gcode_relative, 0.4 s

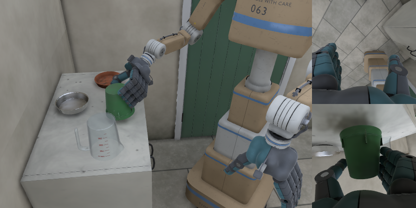R 600 -396 1019, 89 -3 -46, 12 98 17, 98, tips 0 -66 180, 43 59 184, 14 59 184, -14 59 184, -43 59 184. L 654 242 991, 0 0 -100, 0 -100 0, 156, tips 0 97 180, 43 -93 183, 14 -93 183, -14 -93 183, -43 -93 183. Camera 1211 296 1626, -63 -51 -59, -63 78 0

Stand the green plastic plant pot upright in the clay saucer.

T1 G91 G1 X5.2 Y-28.2 Z12.0 A13.0 B5.6 C-6.3 S83.9
T2 G91 G1 X-0.2 Y-0.3 Z0.2
